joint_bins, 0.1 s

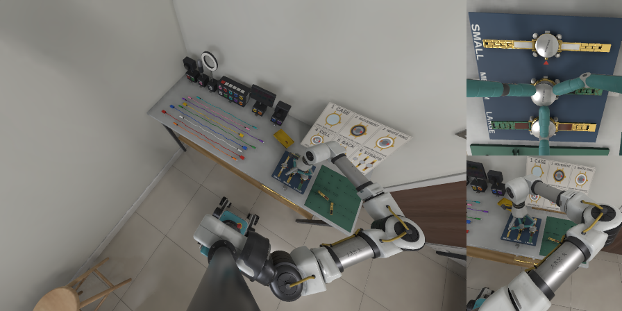R joints 110 46 -112 98 -83 76 -99, 542 -176 14, 0 0 -100, 85 -52 0, 27, tips 0 -19 166, 17 10 167, -18 11 167. Torso joints 252. Base. Camera 138 20 950, 31 18 -93, 49 -87 -1

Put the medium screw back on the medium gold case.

127 128 128 128 127 127 128 18 128 128 128 128 128 128 128 128 128 128 128 128 128
